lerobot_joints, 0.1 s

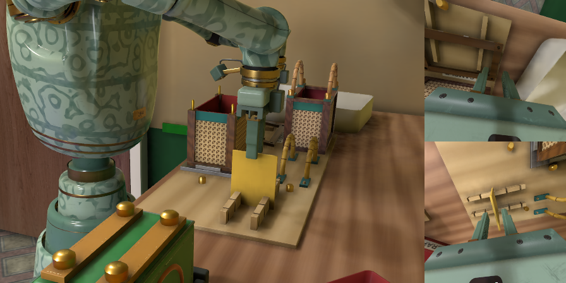R joints 110 35 -117 96 -105 82 -150, 510 -184 125, -1 0 -100, -5 100 0, 28. L joints 26 67 -26 119 106 -116 78, 383 372 71, -1 0 -100, -5 100 0, 30. Torso joints 309. Base. Camera 753 -988 406, -36 88 -31, 92 39 3
{"right_j1.pos": 110.1, "right_j2.pos": 34.6, "right_j3.pos": -116.7, "right_j4.pos": 95.6, "right_j5.pos": -104.9, "right_j6.pos": 82.3, "right_j7.pos": -149.7, "right_grip.pos": 26, "left_j1.pos": 25.8, "left_j2.pos": 66.8, "left_j3.pos": -26.2, "left_j4.pos": 118.9, "left_j5.pos": 106.4, "left_j6.pos": -116.3, "left_j7.pos": 78.4, "left_grip.pos": 28, "t1.pos": 308.9, "forward.pos": 0.0, "left.pos": 0.0, "turn_left.pos": 0.0}

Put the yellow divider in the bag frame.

{"right_j1.pos": 106.9, "right_j2.pos": 33.9, "right_j3.pos": -117.2, "right_j4.pos": 94.7, "right_j5.pos": -106.4, "right_j6.pos": 79.6, "right_j7.pos": -148.1, "right_grip.pos": 26, "left_j1.pos": 25.8, "left_j2.pos": 66.8, "left_j3.pos": -26.2, "left_j4.pos": 118.9, "left_j5.pos": 106.4, "left_j6.pos": -116.3, "left_j7.pos": 78.4, "left_grip.pos": 28, "t1.pos": 308.8, "forward.pos": 0.0, "left.pos": 0.1, "turn_left.pos": 0.0}
